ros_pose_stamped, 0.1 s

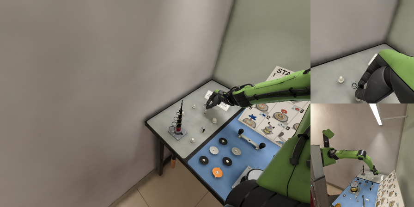R 494 -557 62, 27 33 -91, 77 -64 0, 0, tips 14 36 124, 16 56 126, 6 45 62, -10 43 55. Base. Head -27 44. Camera 123 -66 625, 64 -32 -70, -46 -89 -2
pose: {position: {x: 0.4939, y: -0.5571, z: 0.0620}, orientation: {x: -0.884, y: -0.414, z: -0.196, w: 0.094}}
gripper: {position: 0.0000}
thumb: {thumb_x: 0.0144, thumb_y: 0.0356, thumb_z: 0.1240}
index: {index_x: 0.0160, index_y: 0.0557, index_z: 0.1257}
middle: {middle_x: 0.0063, middle_y: 0.0451, middle_z: 0.0625}
ring: {ring_x: -0.0099, ring_y: 0.0430, ring_z: 0.0553}
base: {forward: 0.0000, left: 0.0000, turn_left: 0.000}
head: {pan: -0.479, tilt: 0.766}

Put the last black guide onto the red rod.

pose: {position: {x: 0.4952, y: -0.5577, z: 0.0945}, orientation: {x: -0.882, y: -0.416, z: -0.201, w: 0.094}}
thumb: {thumb_x: 0.0174, thumb_y: 0.0476, thumb_z: 0.1210}
index: {index_x: 0.0187, index_y: 0.0431, index_z: 0.1208}
middle: {middle_x: 0.0063, middle_y: 0.0451, middle_z: 0.0623}
ring: {ring_x: -0.0098, ring_y: 0.0422, ring_z: 0.0559}
